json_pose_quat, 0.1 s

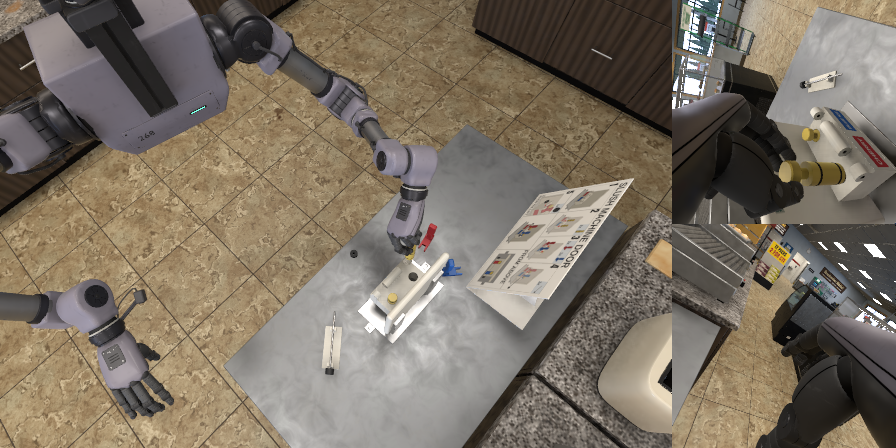R 499 -300 1164, 34 -1 -94, 94 0 34, 96, tips 15 -12 123, 26 105 124, 5 106 125, -16 106 122, -40 102 103. L 518 348 1083, 48 13 -87, -25 97 0, 19, tips 15 -28 124, 22 -62 126, 5 -61 125, -12 -43 56, -28 -40 51. Base. Camera 763 52 2010, -39 16 -91, 52 85 -7
{"right": {"position": [0.499, -0.300, 1.164], "rotation": [0.124, 0.698, 0.695, 0.120], "gripper": 0.096, "thumb": [0.015, -0.012, 0.123], "index": [0.026, 0.105, 0.124], "middle": [0.005, 0.106, 0.125], "ring": [-0.016, 0.106, 0.122], "little": [-0.040, 0.102, 0.103]}, "left": {"position": [0.518, 0.348, 1.083], "rotation": [0.256, -0.122, 0.958, 0.035], "gripper": 0.019, "thumb": [0.015, -0.028, 0.124], "index": [0.022, -0.062, 0.126], "middle": [0.005, -0.061, 0.125], "ring": [-0.012, -0.043, 0.056], "little": [-0.028, -0.040, 0.051]}, "base": [0.000, 0.000, 0.000]}

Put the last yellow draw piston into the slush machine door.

{"right": {"rotation": [0.123, 0.697, 0.696, 0.121]}, "left": {"position": [0.551, 0.340, 1.076], "rotation": [0.257, -0.085, 0.962, 0.024], "gripper": 0.004, "thumb": [0.017, -0.043, 0.120], "index": [0.021, -0.053, 0.123], "middle": [0.005, -0.055, 0.122], "little": [-0.027, -0.040, 0.051]}}
